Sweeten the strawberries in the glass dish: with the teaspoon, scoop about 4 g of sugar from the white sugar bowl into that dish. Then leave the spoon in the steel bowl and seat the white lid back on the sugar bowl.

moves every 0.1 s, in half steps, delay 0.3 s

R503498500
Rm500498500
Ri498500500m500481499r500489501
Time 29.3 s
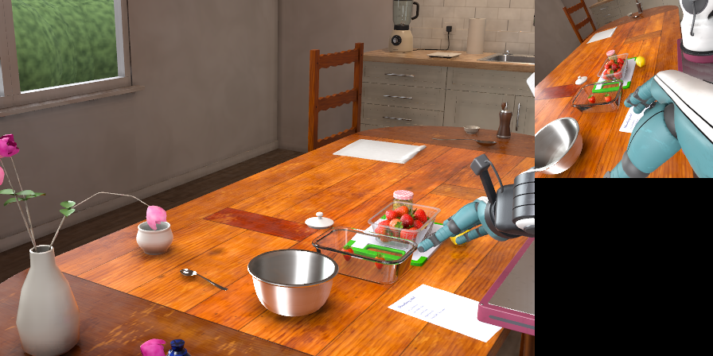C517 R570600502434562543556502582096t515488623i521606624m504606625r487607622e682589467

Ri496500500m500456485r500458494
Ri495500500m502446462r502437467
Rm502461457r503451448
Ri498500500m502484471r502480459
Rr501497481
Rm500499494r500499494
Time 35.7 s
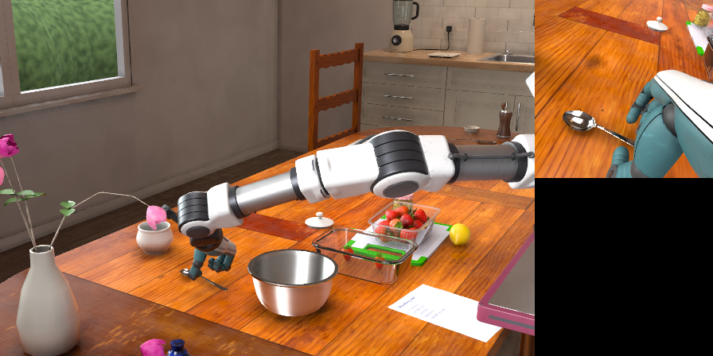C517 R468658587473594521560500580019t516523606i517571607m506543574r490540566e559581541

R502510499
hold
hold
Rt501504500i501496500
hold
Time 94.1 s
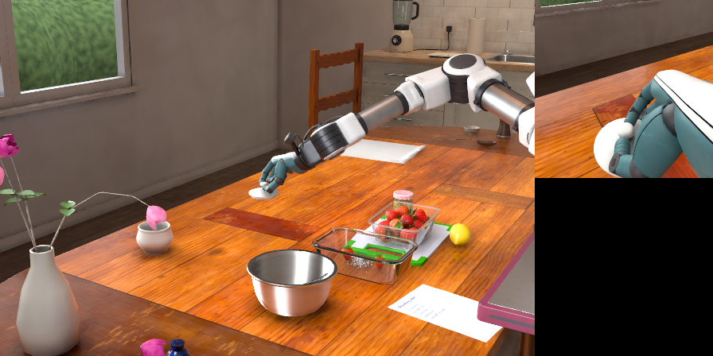C517 R495633665441580490476494597006t518533606i518563608m507545563r490543556e621561666

R399494455501490502500
R399496455501490502500
R399494455501492502500
R398494456501492502500e419540438
R401496457501490502500e421546431
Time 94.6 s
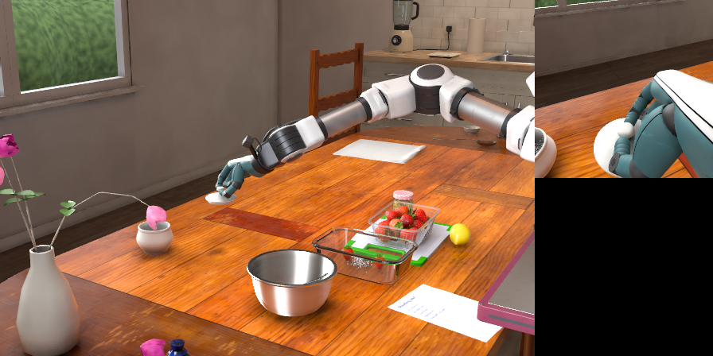C517 R468633653442580485467494594006t518533606i518563608m507545563r490543556e599566655

R406504460501492502500e424548426
R417510463501494502500
R431524470
R449532478
R473524487
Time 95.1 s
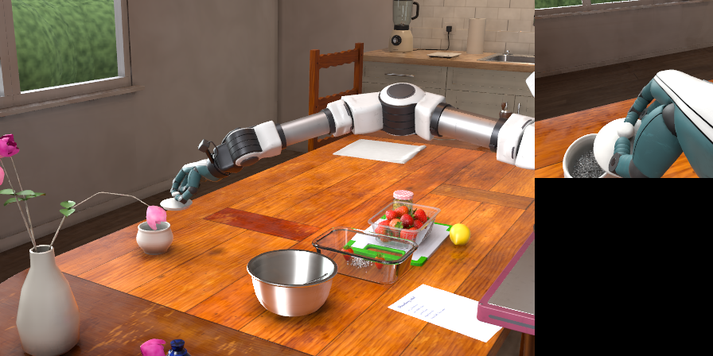C517 R442633641443580481459493591006t518533606i518563608m507545563r490543556e578576638

hold
hold
hold
R502510499
R503522497500500503500
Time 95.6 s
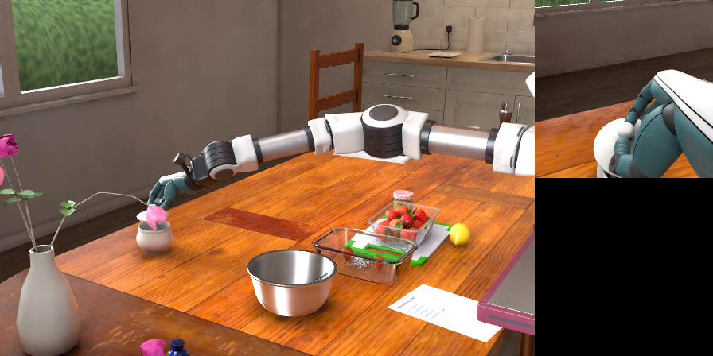C517 R431639636443580480458493591006t518533606i518563608m507545563r490543556e568585625

R502522496
R502514499
R502510499
R502508499t500503499i501496498
R502506499
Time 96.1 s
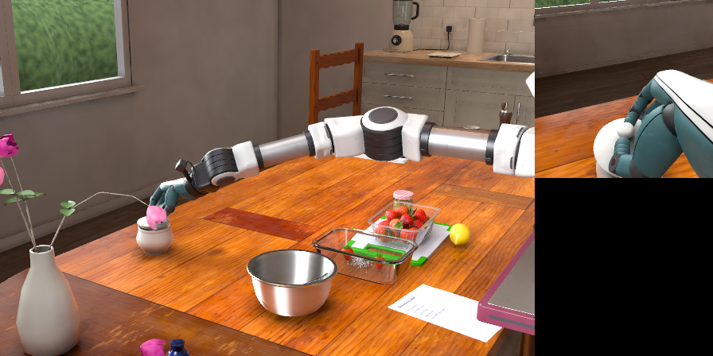C517 R431643636442579480458493591006t518533606i518563608m507545563r490543556e568587625

hold
Rt499504500i501495498
Ri501494498
Rt499505499
R502502499
R504498499i501494497
hold
R503500500
R503502500
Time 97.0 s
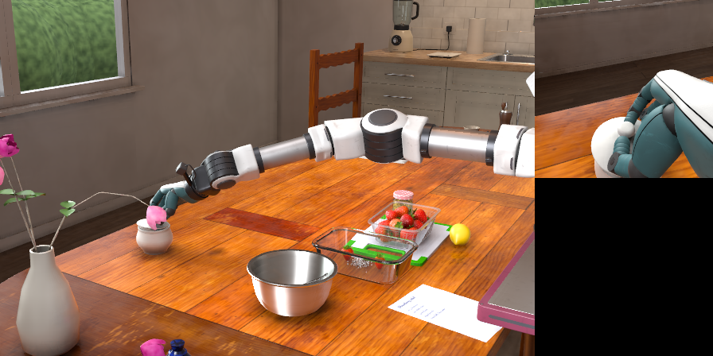C517 R431644636442579480458493591006t519533605i518563607m507545563r490543556e568587625

R502504499
hold
R500504497
hold
hold
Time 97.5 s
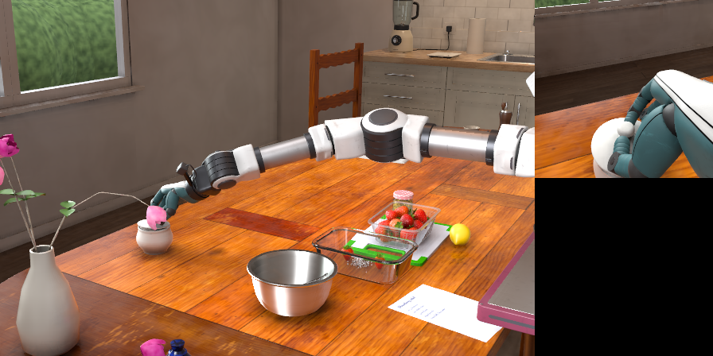C517 R432644636442579480458493591006t519533605i518563607m507545563r490543556e569587625

R502500499503500497500
R503498500505500496500
Rt499504500
R503496500502500499500t499502500i500496498
R503498500t500501500i500497499m500499501r500499501
R503500500m500499502r500499502
R502500499m500499503r500499502
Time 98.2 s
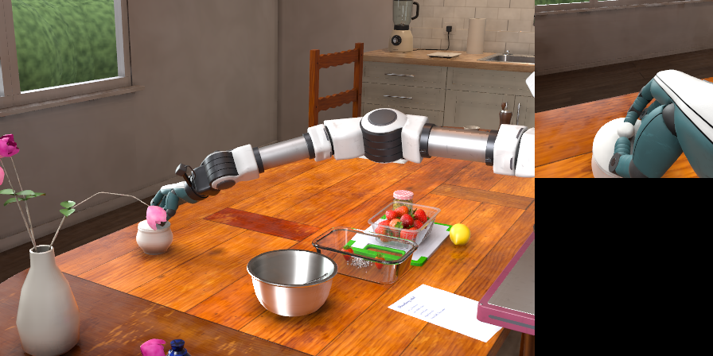C517 R432645637444580481458492590006t518533606i518563607m507545563r490543556e568587624

Rt500502499
Rt499503499i501496498m500500501
Rt499504499m500501499r500500499
Rt500503499
Rt500501500i500499500m500499500r500501500
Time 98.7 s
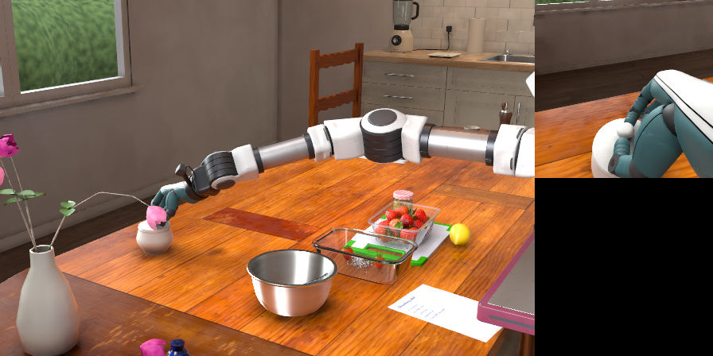C517 R432645637444581481458492590007t518532606i518563608m507545565r490542558e568587624

Rt500499500i500501500m500499501r500500501
Rt500496500i500503500
Rt499494500i499505500
Rt499491502i499508500m500500504r500499503
Rt498491502i499505500m500500506r500499505
Rt498493501m500500506r500499505
R502494499t497492500i499505500r500499504
R506476500t497491499i499507500m500500502
R511452501t499496500r500500502e513476518
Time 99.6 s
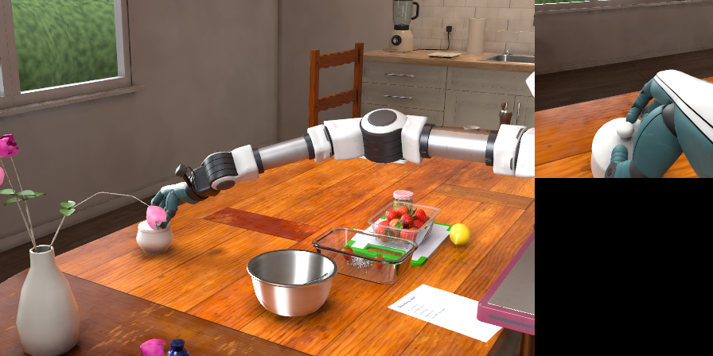C517 R432645637444581481458492590020t518522607i517571608m507543570r490541561e568587624

R517430504t500495506i499507506e520462525
R521420506t500498505i499506507e521454527
R524408506t500494510i499507510
R525410504t500497506
R525404504t500494509i500504509
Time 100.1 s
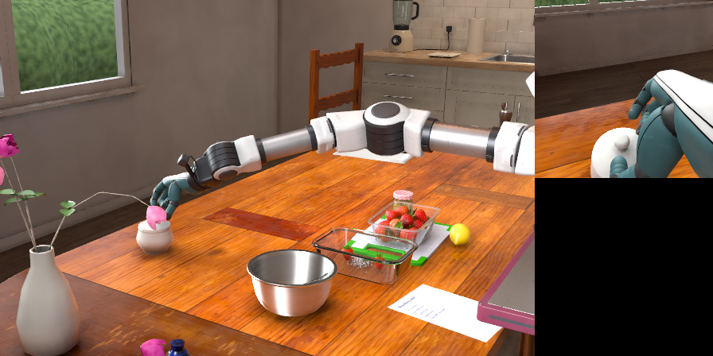C517 R434638637444581481458492590033t515513609i516579610m507543574r490540566e570582628

R524410506t501495507
R515442502i500503504e515474511
hold
hold
R500496497i501500500
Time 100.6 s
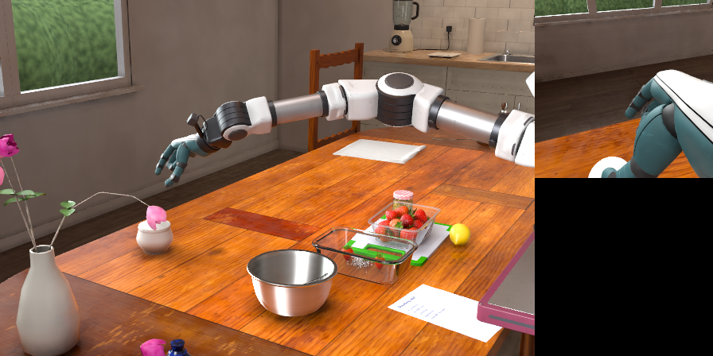C517 R440614639444581481458492590047t515504623i514589624m507543574r490540566e577567634

R502496499t499499500
hold
hold
hold
hold
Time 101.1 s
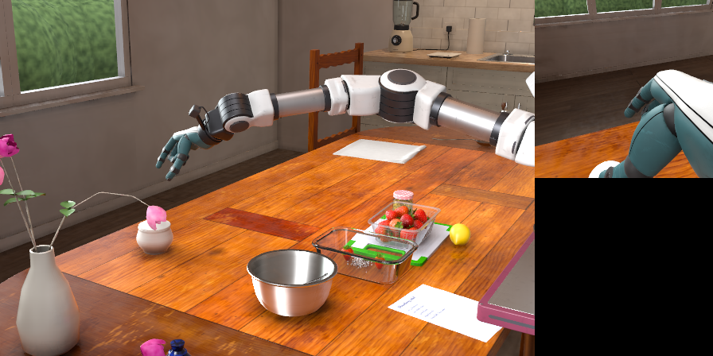C517 R440612640444581481458492590049t516503624i515591626m507543574r490540566e578566634

hold
hold
hold
hold
hold
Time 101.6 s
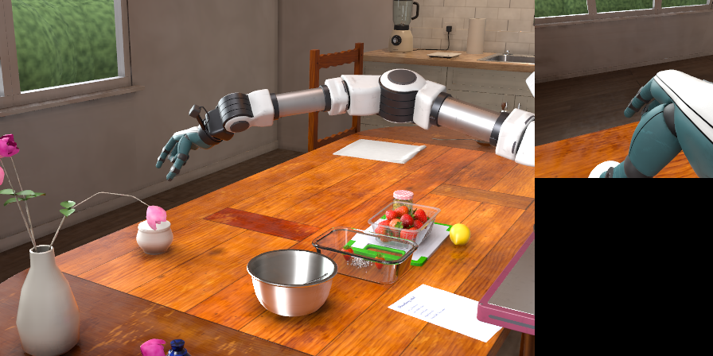C517 R440612640444581481458492590050t515503625i515591626m507543574r490540566e578566634

done
